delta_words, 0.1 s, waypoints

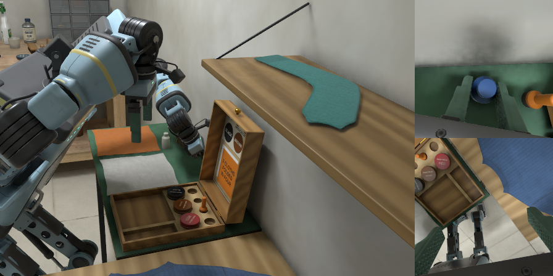R -127 400 856, 0 100 0, -7 0 -100, 110. L 55 754 1318, 58 81 5, 9 0 -100, 30. Base. Camera 799, 3 44 90, 100 -6 0

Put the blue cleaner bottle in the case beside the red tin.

L left 9 up 30 near 2 ccw 1 close 3 B501500500
